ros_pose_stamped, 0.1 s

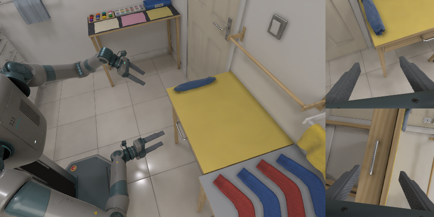R 644 -59 736, 94 26 -21, 20 6 98, 90. L 649 304 899, 65 -14 -74, -21 -98 0, 90. Base. Camera 582 -583 1641, 12 63 -77, 95 -29 -9
right_pose: {position: {x: 0.6444, y: -0.0592, z: 0.7364}, orientation: {x: 0.469, y: 0.620, z: 0.500, w: 0.382}}
right_gripper: {position: 0.0899}
left_pose: {position: {x: 0.6490, y: 0.3037, z: 0.8986}, orientation: {x: 0.928, y: -0.099, z: 0.356, w: 0.038}}
left_gripper: {position: 0.0900}
base: {forward: 0.0000, left: 0.0000, turn_left: 0.000}

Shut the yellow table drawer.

right_pose: {position: {x: 0.6424, y: -0.0597, z: 0.7368}, orientation: {x: 0.468, y: 0.620, z: 0.500, w: 0.382}}
left_pose: {position: {x: 0.6484, y: 0.3046, z: 0.8991}, orientation: {x: 0.928, y: -0.101, z: 0.356, w: 0.039}}
left_gripper: {position: 0.0925}
base: {forward: -0.0001, left: 0.0000, turn_left: 0.000}
